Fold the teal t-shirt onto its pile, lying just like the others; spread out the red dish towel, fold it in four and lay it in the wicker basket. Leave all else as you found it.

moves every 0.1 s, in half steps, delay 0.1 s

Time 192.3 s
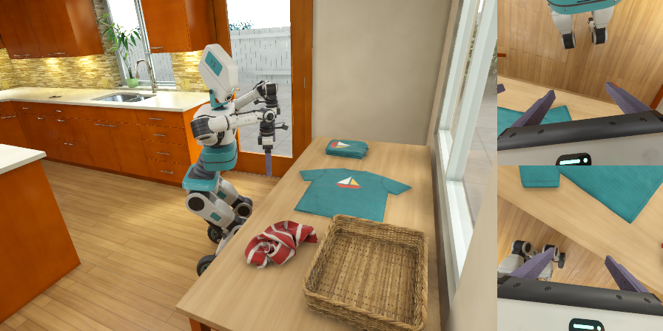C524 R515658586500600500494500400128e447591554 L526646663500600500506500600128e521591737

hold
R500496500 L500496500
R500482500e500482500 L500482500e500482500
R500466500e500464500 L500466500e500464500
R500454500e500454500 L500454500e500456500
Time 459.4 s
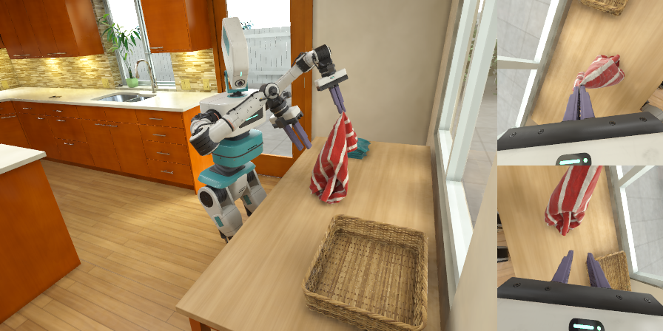C524 R550613534551586498561462430034e456588507 L600593583534593486407532482003e573547666

R503494502508508481500 L517468497482472505500
R504496505510510482500 L517468497482474505500
R505494506510510482500 L517468497482474505500e491490506
R505494506510508482500e468510498 L518468498482474505500
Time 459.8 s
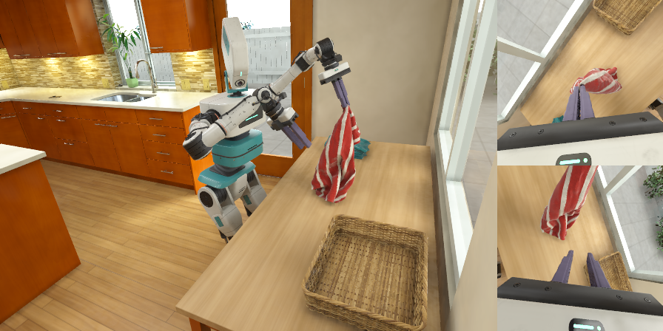C524 R551612535562578500550460423034e449591505 L604586583534592481412525460003e572546667

R507496507511508481500e465510498 L517468497482474505500
R509496508511510481500 L517470497483472503500
R510496510510510482500 L517472497483472503500
R510494510508510481500 L517474497482474505500
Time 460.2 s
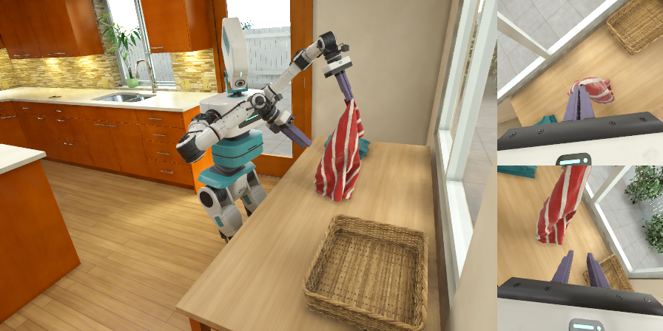C524 R553611537572569500539460417034e443594505 L607579582536590476422515440003e570544668

R509496511508508481500 L517474497482474505500
R509496511511508481500 L515474496482474505500
R509498511511510481500 L512476496481474504500
R511496512510510482500 L514478497481472504500
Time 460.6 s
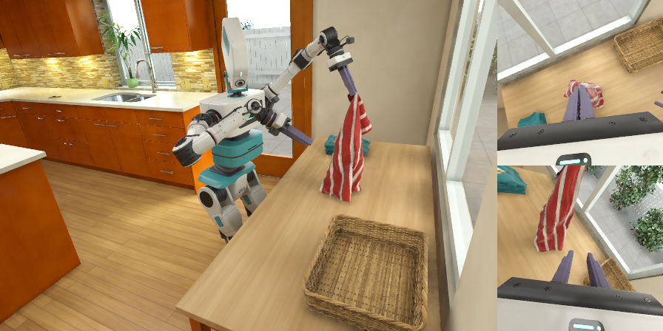C524 R555610539582558500527461412034e439597505 L611574581538588471435503424003e570543668

R512496515512506482500 L513480499482474505500
R513496513518500481500 L512480496484476506500
R512498515522496479500 L512482496484476506500
R512498518523494480500 L509484497483476508500
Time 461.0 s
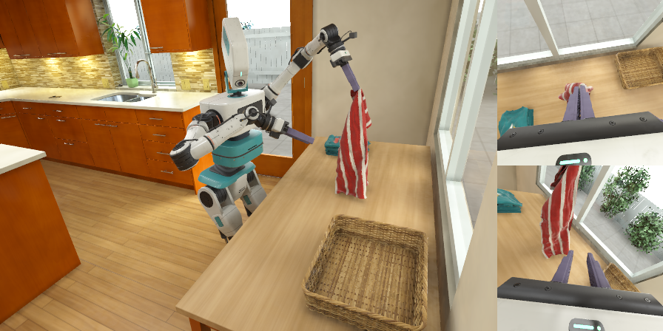C524 R557609542589546503519468407034e436601505 L614569581540585467451490413003e569543669

R514498522523494480500 L510484500483478508500
R520496523525494478500 L510484500483478508500
R519496525525494478500 L511484498483478508500
R518498527523494480500 L509486497483478508500
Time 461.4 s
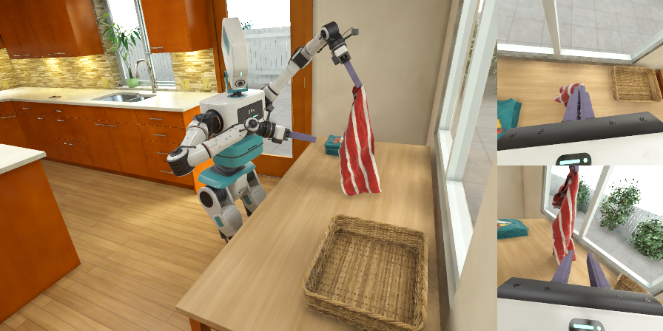C524 R561608547594530514520483403034e432607506 L616566580541583463468475409003e569542670

R519498530522492481500 L508488498486478507500
R518498527521494483500 L506490499487480505500
R514500519517496485500 L504492498488486504500
R510500514512498489500 L503496499491490503500
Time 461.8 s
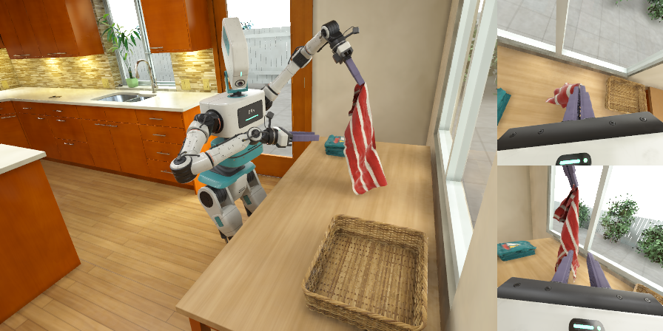C524 R565608553597514522523497403034e433615508 L617563580543581460484464408003e568542671

R506498509507498493500 L503498499496494502500
R503500502
L500500500500498500500
hold
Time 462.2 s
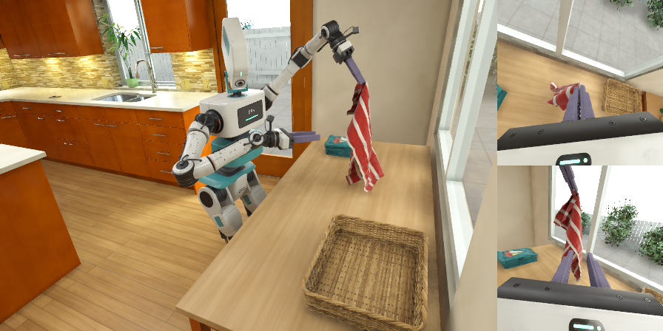C524 R566608554597509524524500403034e433619509 L618563580544580460488461409003e569542672

hold
hold
hold
hold
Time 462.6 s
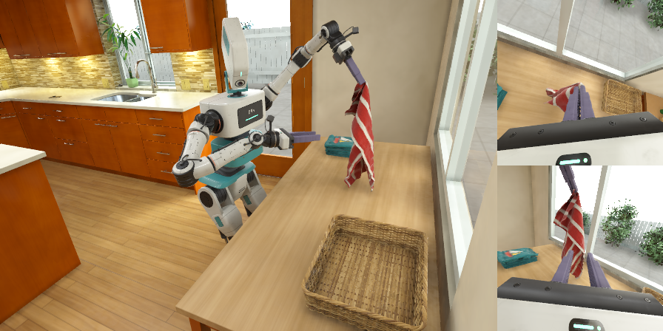C524 R566608554597509524524500403034e434619509 L618563580544580460488461409003e568542672

hold
hold
hold
hold
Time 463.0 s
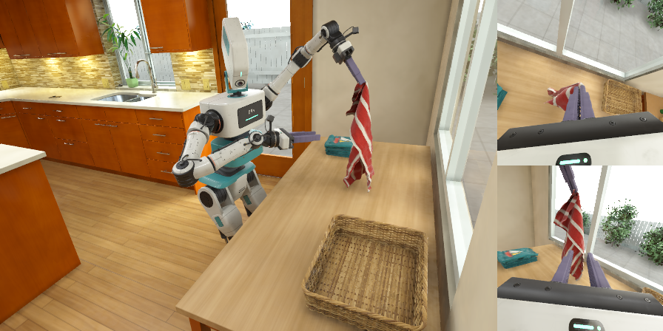C524 R566608554597509524524500403034e434619509 L618563580544580460488461409003e568542672

hold
hold
hold
hold
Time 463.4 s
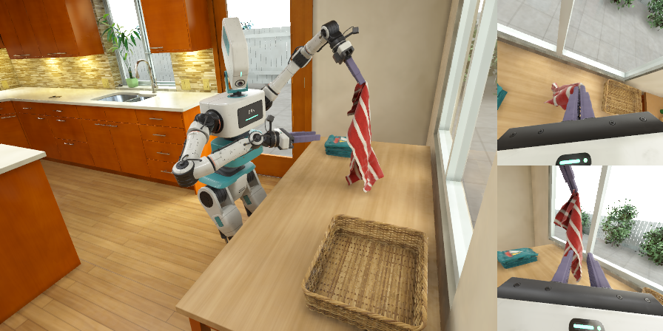C524 R566608554597509524524500403034e434619509 L618563580544580460488461409003e568542672

hold
hold
hold
hold
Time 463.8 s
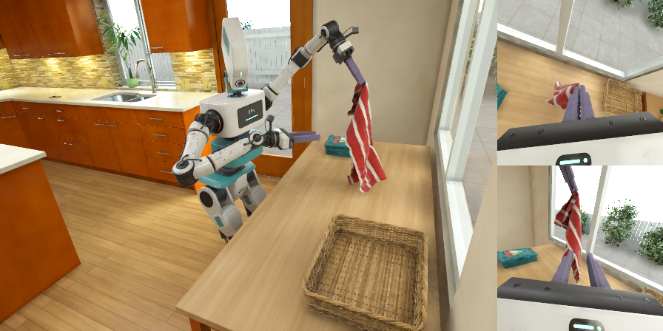C524 R566608554597509524524500403034e434619509 L618563580544580460488461409003e569542672

hold
hold
hold
hold
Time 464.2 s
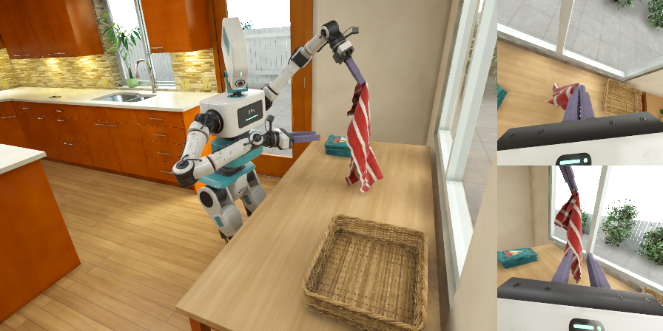C524 R566608554597509524524500403034e434619509 L618563580544580460488461409003e569542672

hold
hold
hold
hold
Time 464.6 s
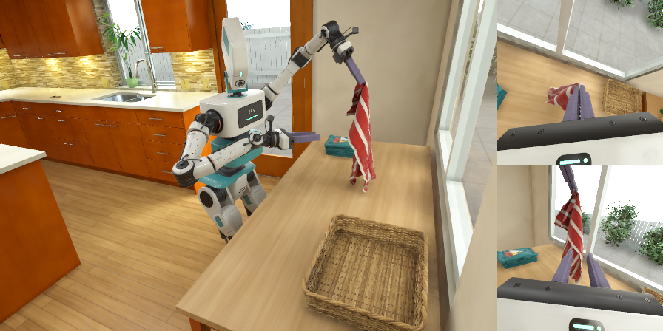C524 R566608554597509524524500403034e434619509 L618563580544580460488461409003e569542672

hold
hold
hold
hold
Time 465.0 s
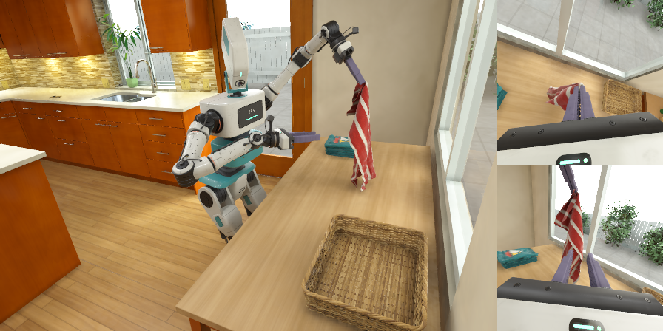C524 R566608554597509524524500403034e434619509 L618563580544580460488461409003e569542672

hold
hold
hold
hold
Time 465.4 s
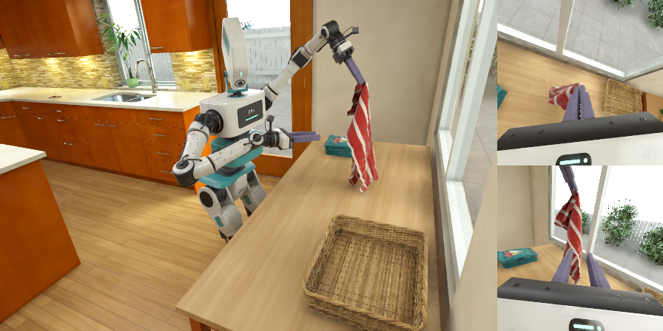C524 R566608554597509524524500403034e434619509 L618563580544580460488461409003e569542672

hold
hold
hold
hold
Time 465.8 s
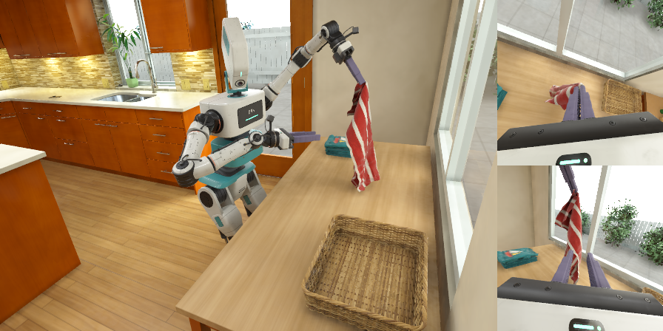C524 R566608554597509524524500403034e434619509 L618563580544580460488461409003e569542672

hold
hold
hold
hold
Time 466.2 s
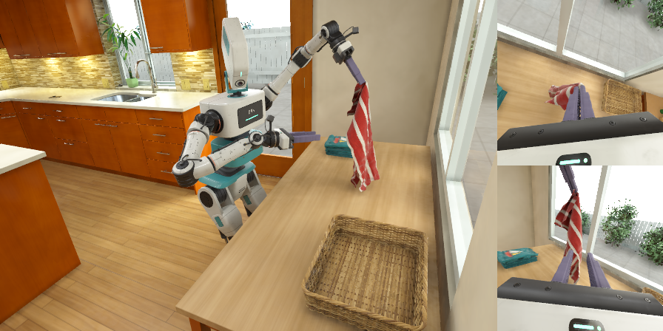C524 R566608554597509524524500403034e434619509 L618563580544580460488461409003e568542672

hold
hold
hold
hold
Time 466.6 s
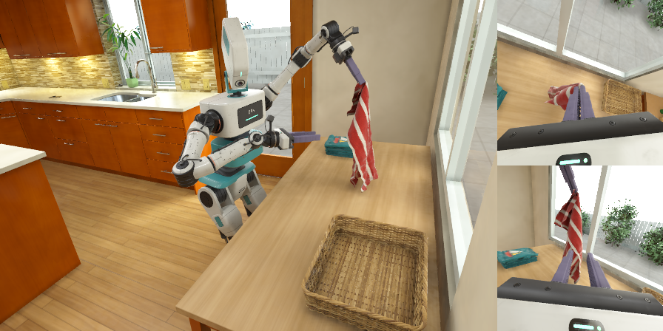C524 R566608554597509524524500403034e434619509 L618563580544580460488461409003e568542672

hold
hold
hold
hold
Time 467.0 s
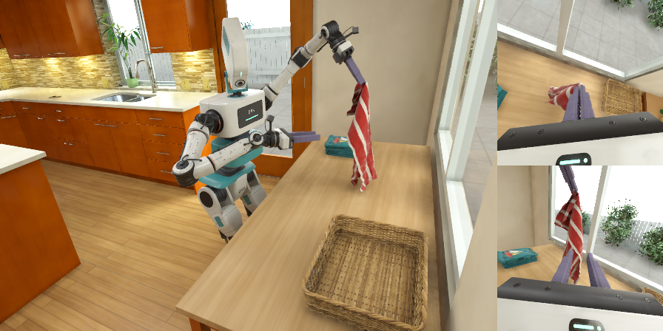C524 R566608554597509524524500403034e434619509 L618563580544580460488461409003e568542672

hold
hold
hold
hold
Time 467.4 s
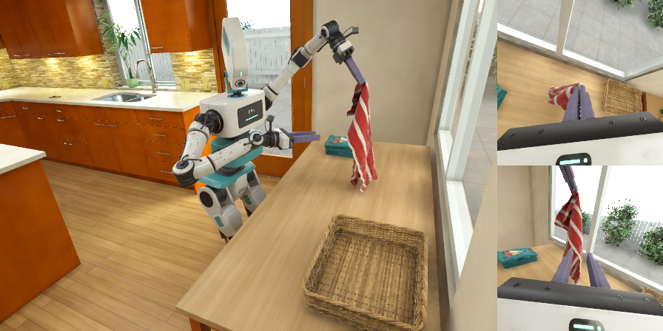C524 R566608554597509524524500403034e434619509 L618563580544580460488461409003e569542672

hold
hold
hold
hold
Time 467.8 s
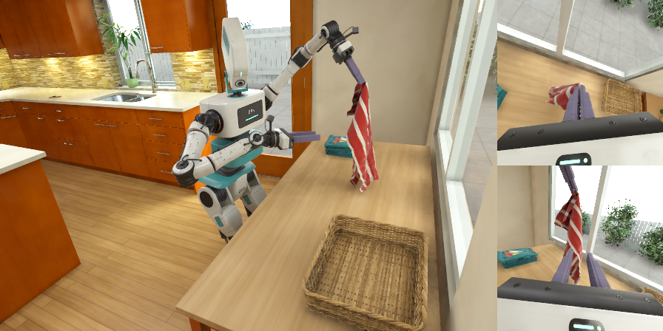C524 R566608554597509524524500403034e434619509 L618563580544580460488461409003e569542672

hold
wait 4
R503496509501498498500
R511492520501496498500
R519490530499494497500
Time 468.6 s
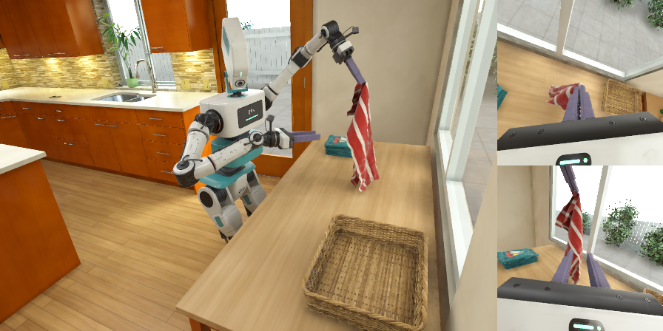C524 R566607555597508525525500403034e434620509 L618563580544580460488461409003e569542672

R523486537501492496500
R527484545502492497500
R531484547501490496500e554508503
R534484550502488494500e554502503
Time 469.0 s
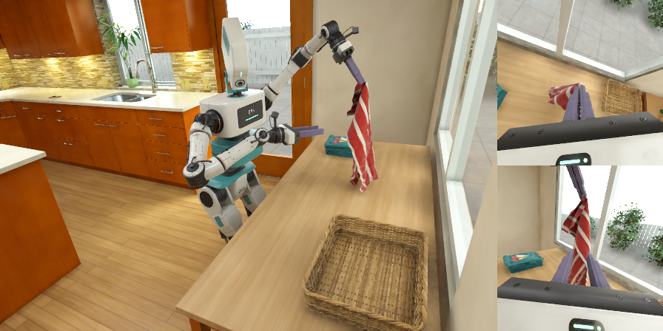C524 R572604564595505530530500405034e443622509 L618563580544580460488461409003e568542672

R536484546502488494497
R535486545502490494500
R534486542502492497500
R539488536501494498500
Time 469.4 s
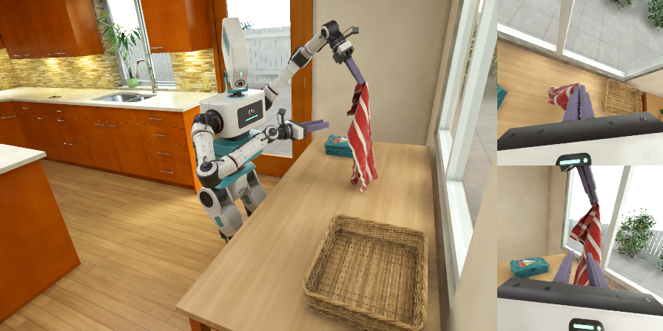C524 R579601574592501538538500408031e455623510 L618563580544580460488461409003e568542672

R545488533
R550492529
R554492524
R554492517
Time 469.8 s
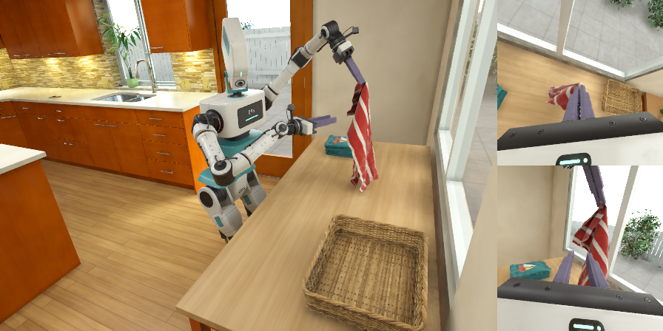C524 R590599582592500540540500408031e468624514 L618563580544580460488461409003e568542672

R549494514
R538496509
R525498505
hold
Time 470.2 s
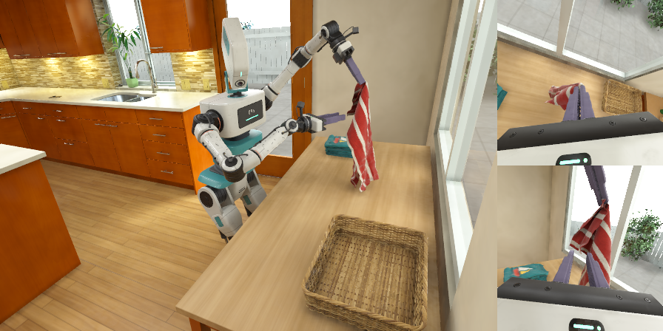C524 R599598584592500540540500408031e478623518 L618563580544580460488461409003e568542672

R503498499
hold
R500500500
hold
R506500502
R511500505500500500497
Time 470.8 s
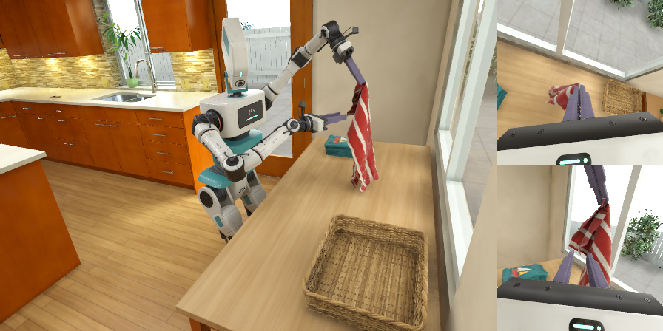C524 R600598584592500540540500408031e479622519 L618563580544580460488461409003e568542672

R517500507
R523500509
R528500512
R533500512
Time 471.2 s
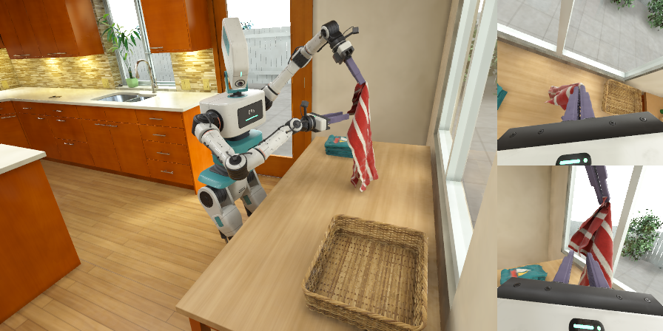C524 R604598586592500540540500408028e482622521 L618563580544580460488461409003e568542672

R531500511
R527500511
R519500508501502498500
R514500505
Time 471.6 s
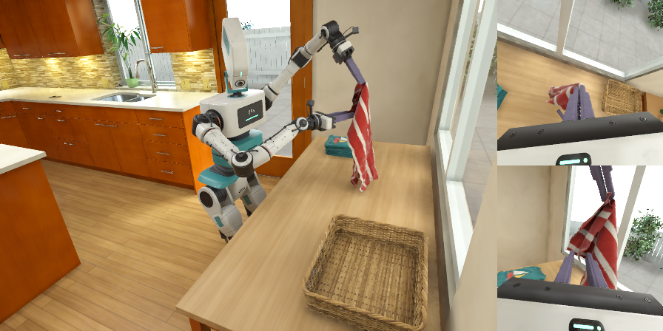C524 R611598589592500540540500408028e488621524 L618563580544580460488461409003e568542672

R506502502
hold
hold
R500500500500500500486
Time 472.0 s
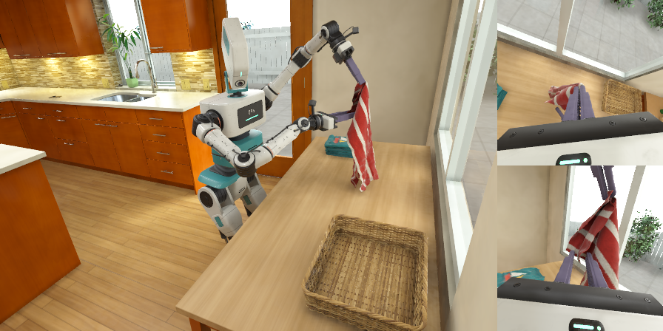C524 R612598589592499539539500408028e489622526 L618563580544580460488461409003e568542672

hold
hold
hold
hold
hold
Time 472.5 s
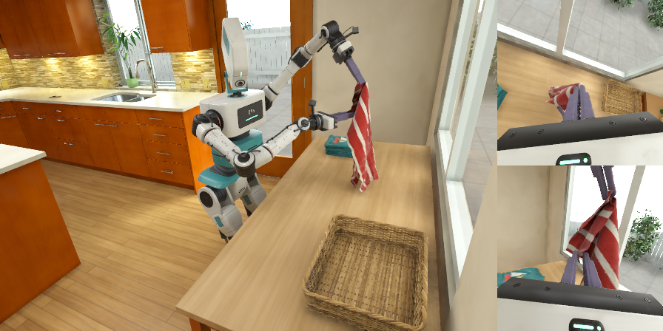C524 R612598589592499539539500408014e489622526 L618563580544580460488461409003e568542672

R500500500500500500486
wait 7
L500500500500500500525
hold
hold
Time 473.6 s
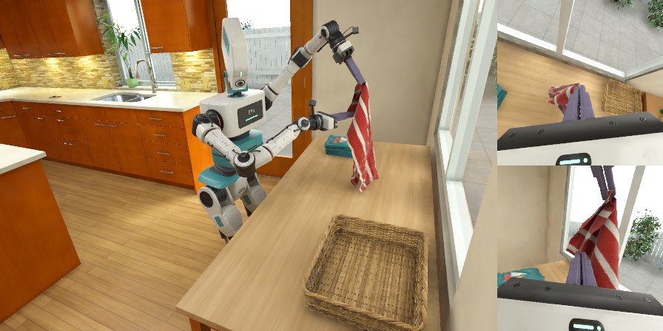C524 R612598589592499539539500408002e489622526 L618563580544580460488461409003e568542672

hold
hold
hold
hold
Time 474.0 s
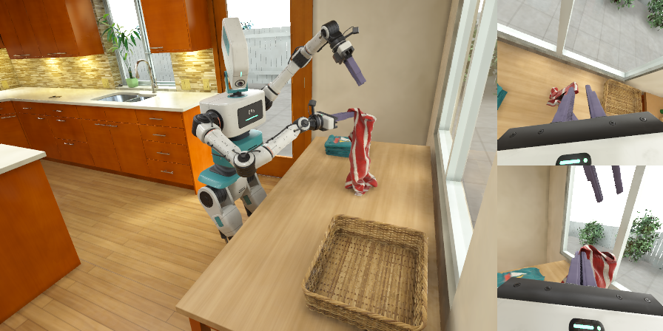C524 R612598589592499539539500408002e489622526 L618563580544580460488461409028e568542672

hold
R498496499 L498494503
R496494495 L494484508
R492488490499500502500 L492478519498502499504
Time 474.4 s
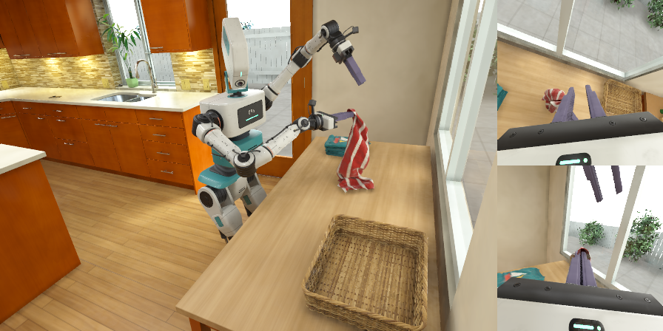C524 R612597589592499539539500408002e489622526 L618562580544580460488461409028e568542672

R490482483493502503500 L492480526498506499500e496492531
R488476475485504504500 L497490537495510497500
R484468467477506506500 L504506544495514494500
R481460460471510507500 L511518551494518491505
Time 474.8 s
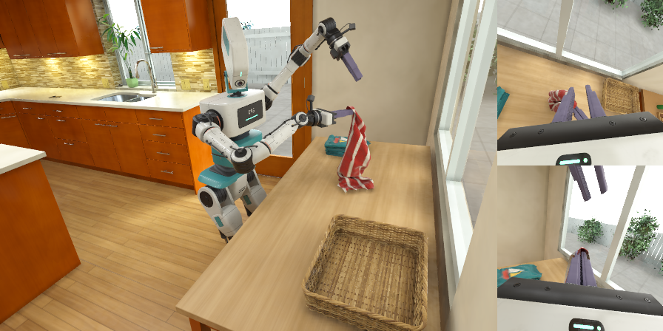C524 R610593584593504537537494407002e488616522 L617559587544578456482459411032e568541679

R479458457470510509500 L514526551492520490500
R479458457470510509500 L512530547491520492500
R481460456471510507500e478420485 L507532539493518493500
R484462460471508507500e480426491 L504534529494518491500
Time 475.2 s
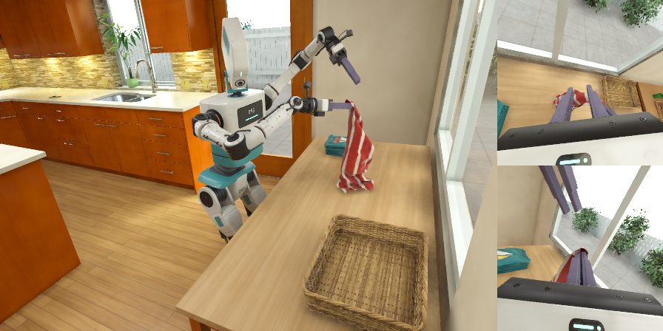C524 R605584575595517528531475408002e484600517 L619565597542572445467456417033e573549697

R486466464470504509500e485436497 L498536521496520488500
R488468468467502509500 L493540517496522488500
R488472468467502509500 L492546516497522486500
R490472469470502509500 L493548514497522486500
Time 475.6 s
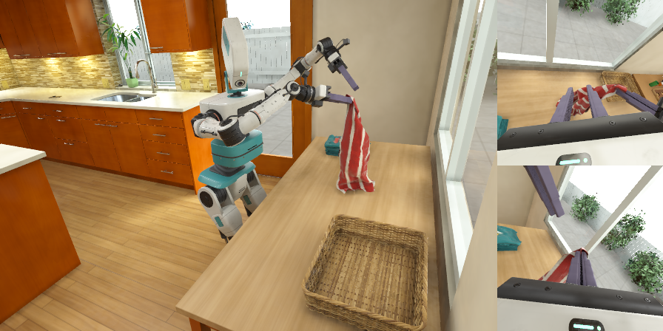C524 R602577567594528519531456416002e480585516 L618573602539566436450457425033e575559710

R490472472470500509500 L491550513496522485500
R489472473469500510500 L491554513496522485500
R489474473469502510500 L491556513497522486500
R491476474470502509500 L490556510497522486500
